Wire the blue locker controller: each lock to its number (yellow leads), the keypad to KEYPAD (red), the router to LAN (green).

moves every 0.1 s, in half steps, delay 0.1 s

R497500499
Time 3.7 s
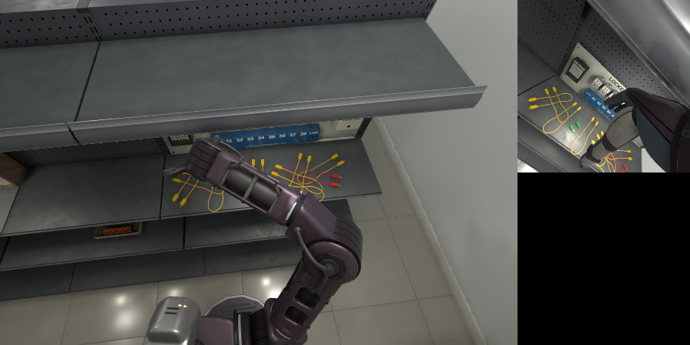C561 R471636332500600500488500599081t513490603i518589604m503590605r489590602l476588586e530605272

R497494499
R497480499e500482500
R496464497e500464500
R496450497e500452500
R496444497e498452501
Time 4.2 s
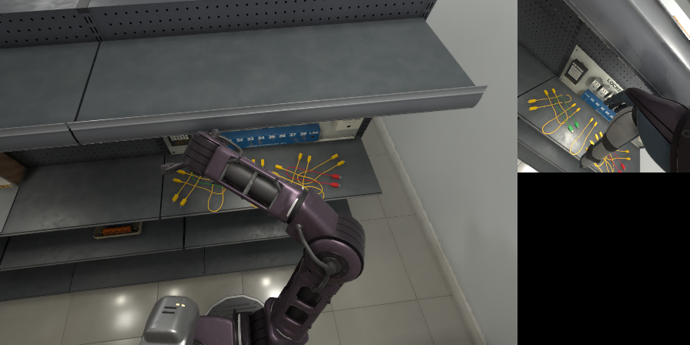C561 R471631332500600500488500599081t513490603i518589604m503590605r489590602l476588586e530602272

R497446499e500454500
R496430502e498450496
R495498496500500500500
hold
hold
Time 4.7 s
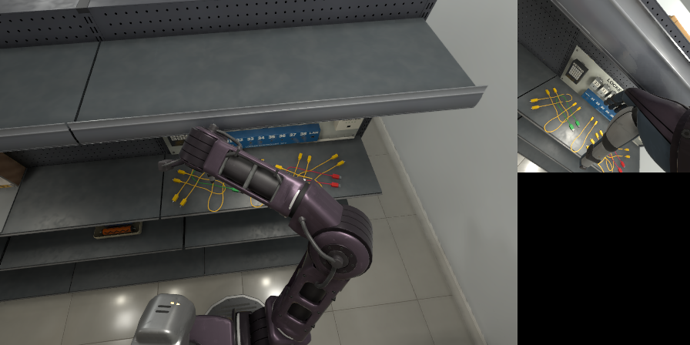C561 R471629331500600497489503599081t513490603i518589604m503590605r489590602l476588586e530596273

R497498499
hold
B498499501
B492496504
B481489509
B468482514
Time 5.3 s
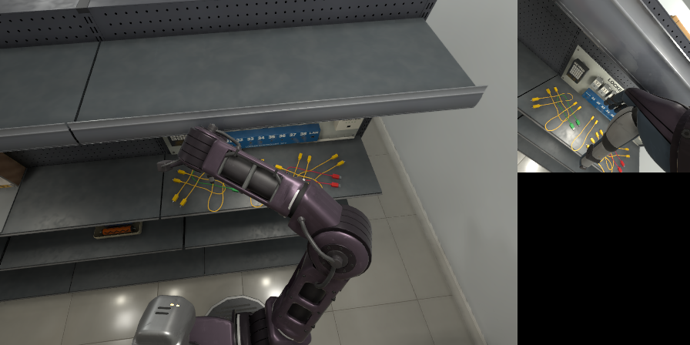C561 R471630329501600497487503599081t513490603i518589604m503590605r489590602l476588586e532596271

B458476518
B450473522
B446470524
B445468525
B447469524
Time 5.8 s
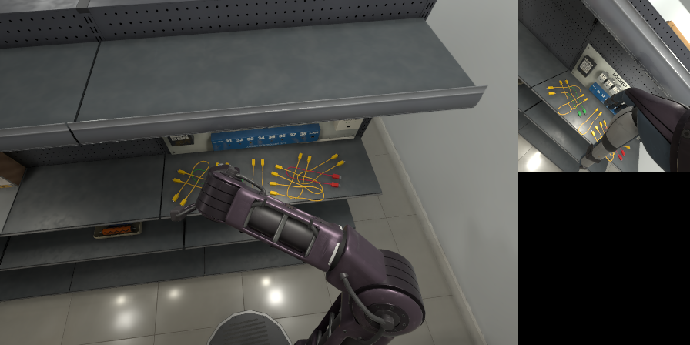C561 R480629306501600497480503598081t513490603i518589604m503590605r489590602l476588586e542596256

B452473522
B459477519
B470483514
B481489509
hold
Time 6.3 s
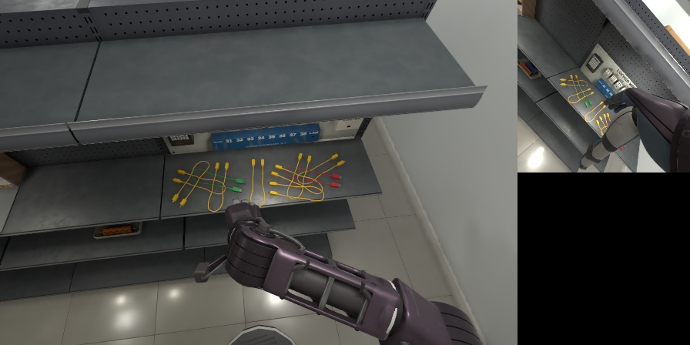C561 R490629285501600498473503596081t513490603i518589604m503590605r489590602l476588586e556596239

hold
hold
hold
hold
hold
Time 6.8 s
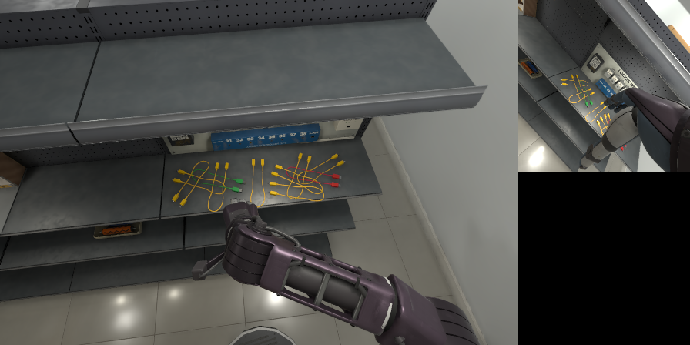C561 R489629287501600497473503596081t513490603i518589604m503590605r489590602l476588586e557596239

R501500497500498500500
R500510504497494499500
R506522515493484499500
R517538527488472502500
R531554538484462504500
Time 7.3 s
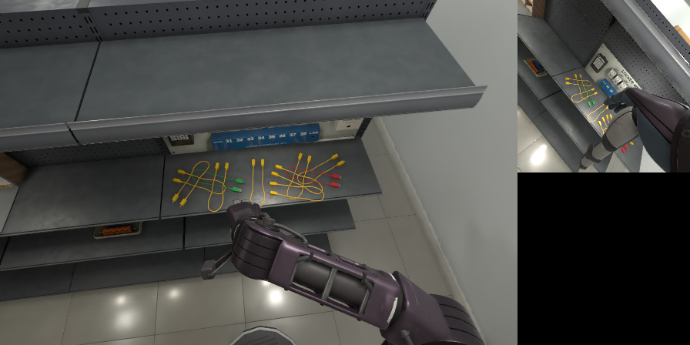C561 R491633289501600493463507593081t513490603i518589604m503590605r489590602l476588586e560600244

R544570545483456507500
R556586552486450512500
R567602555489448514500e582616554
R583616556496450518500e588630540
R599628552503454519500e591634516
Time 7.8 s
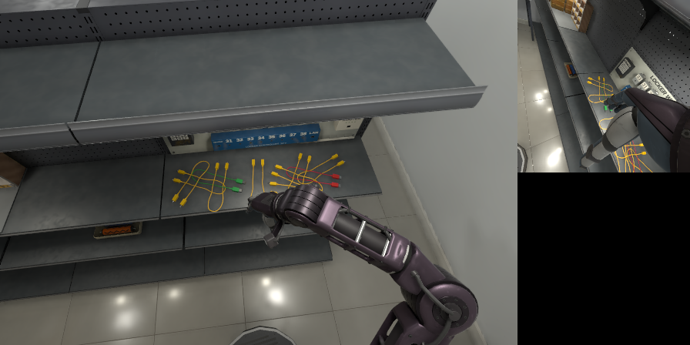C561 R506656302497598482428510568081t513490603i518589604m503590605r489590602l476588586e578624257

R613638540509460518500e593630488
R625642528516466514500e587622468
R631636513521474510500e582608446
R634628498522480504500e573590433
R630616486524486499500e563570427
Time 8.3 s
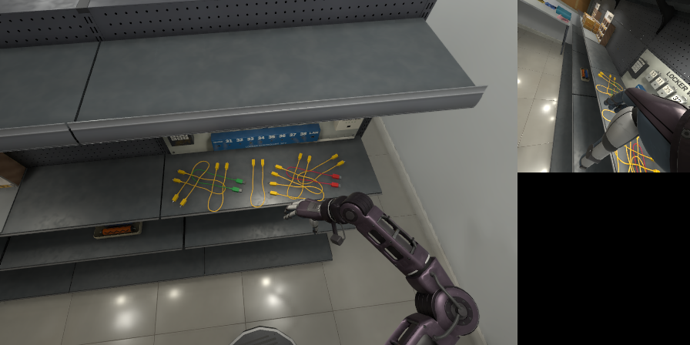C561 R538691310489599493412494546081t513490603i518589604m503590605r489590602l476588586e599653249

R623602477523488492500
R608578473520492490500
R588560474515494490500
R561540479511496492500
R534522487506498495500
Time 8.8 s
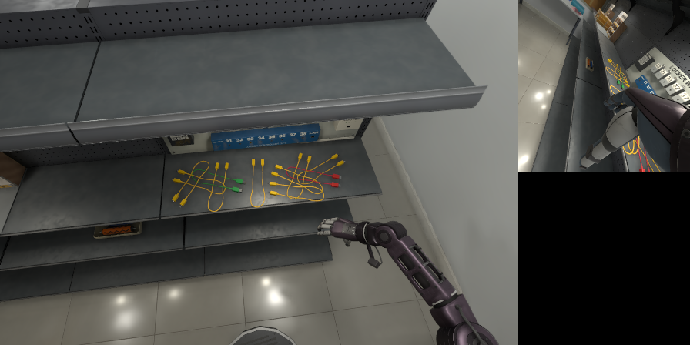C561 R562709305494600507408492539081t513490603i518589604m503590605r489590602l476588586e608661235

R512508494503498496500
hold
hold
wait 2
R495498498
R495496498
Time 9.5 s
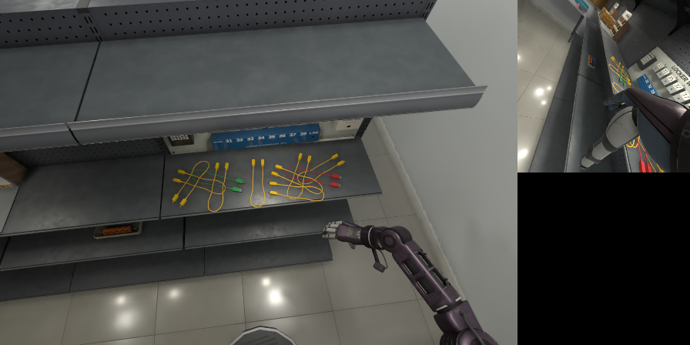C561 R565711304496600509408493538081t513490603i518589604m503590605r489590602l476588586e609662232

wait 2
R497500499
hold
B501500500
B507499500
B517497500
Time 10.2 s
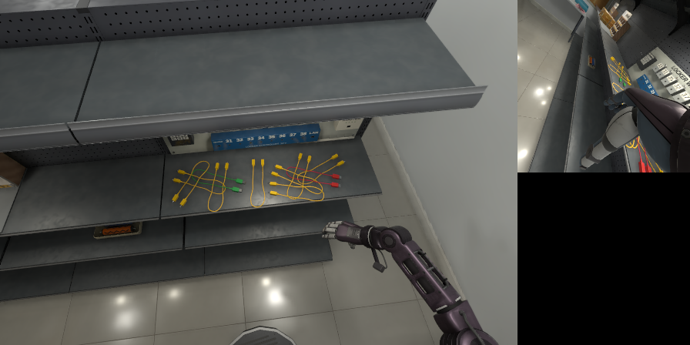C561 R565711304496600509408493538081t513490603i518589604m503590605r489590602l476588586e609662232

B529495500
B540492500
B549491500
B556490500
R497498499 B562489499
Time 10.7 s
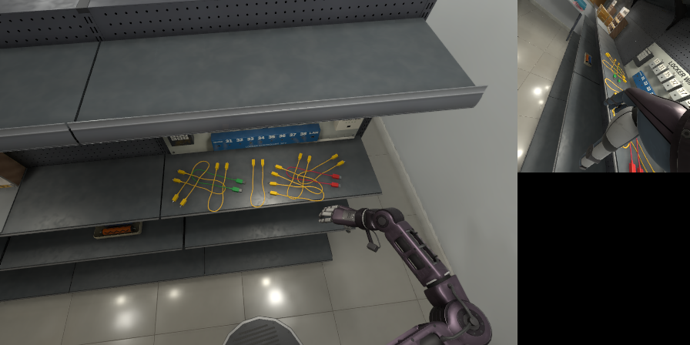C561 R563711324496600509408493538081t513490603i518589604m503590605r489590602l476588586e607662255

B564488499
B565487500
B563488500
B559489500
B554490500
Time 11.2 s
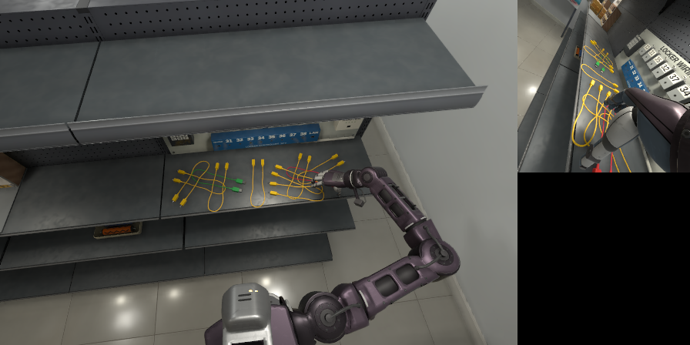C561 R561711355496600509408493538081t513490603i518589604m503590605r489590602l476588586e605662282

B545491500
B537493499
B525495499
B514498500
hold
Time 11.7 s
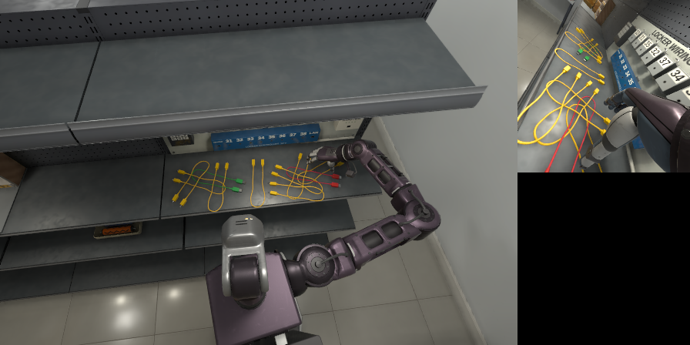C561 R559711378496600508408493539081t513490603i518589604m503590605r489590602l476588586e603662304

hold
hold
hold
hold
hold
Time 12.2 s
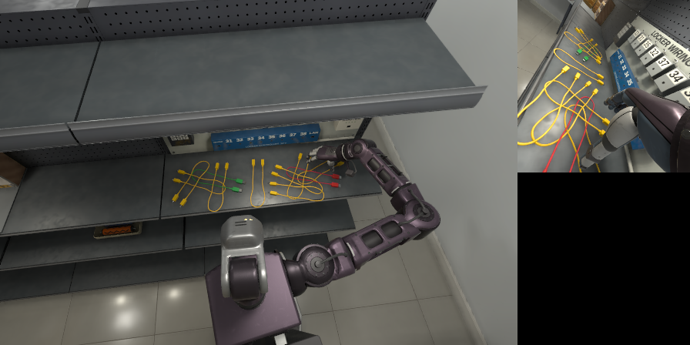C561 R559711378496600509408493538081t513490603i518589604m503590605r489590602l476588586e603662306

hold
hold
R496502505499498498500t500505501i500495501m500494500r500494500l500496502
R495510516t500512501i500488501m500488500r500488500l500491504
R492518536498496496500t500512501i500487501m500488500r500488500
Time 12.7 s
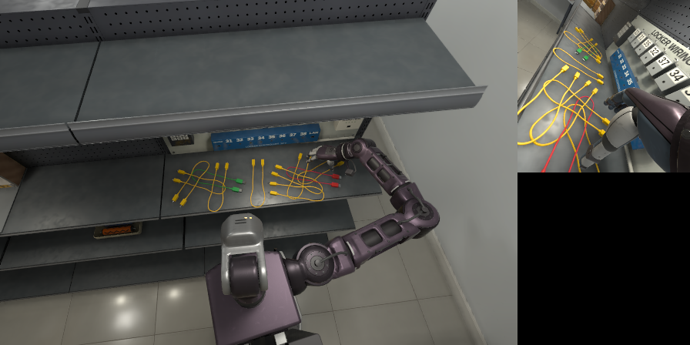C561 R559711379496600509408493538081t513491604i518588605m503588605r489589602l476587586e603662306

R489524553t500512500i500489500m500488500r500488500
R487528570t500511500i500489500m500488500r500488500l501488503
R487530579t500512500i500489500m500488500r500488500l501482502
R489526566503502501500t500512500i500489500m500488500r500488500l500483501
R492520549504504503500t500511500i500490500m500490500r500493500l500494500
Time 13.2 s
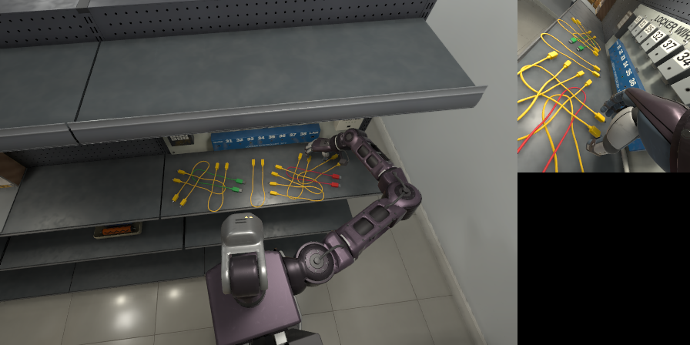C561 R557717393498600507407495536046t513509605i518568606m503569605r490569602l477570592e595662320

R495512530t500504500i500494500m500495500r500495500l500497500
R496508518t500503500i500496500m500496500r500496500
R497506508t500502499i500497499
R497504504t501512497i500493498m500496499
R498504501t500504499i500498499m500499499
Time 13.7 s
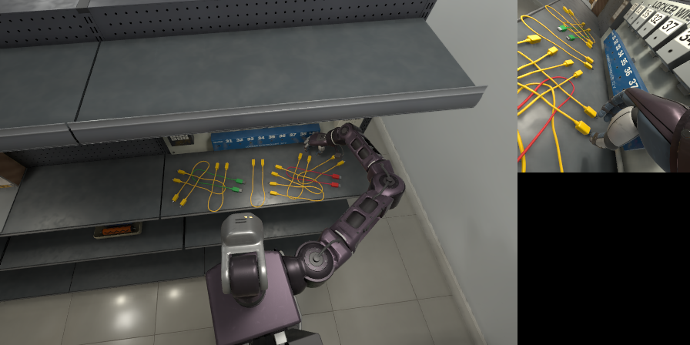C561 R555721401496600509408493538027t513519605i518558605m503559605r490559602l477561592e589664327

Rt500499501i500502501m500501500
Ri500504501
Rm500501501
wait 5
R498498496
hold
hold
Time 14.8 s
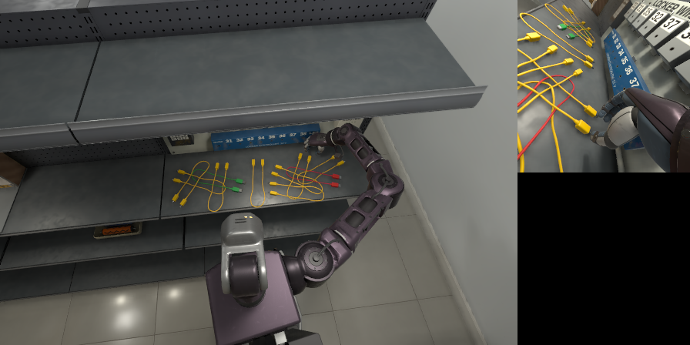C561 R556722402496600509408493538025t513520605i518558605m503558606r490558602l477560592e589665328

R498500496
hold
hold
R503492496498506501500t500499500i500501500m500501500r500501500l500501500
R507486496496516505500
R513486495491532509500
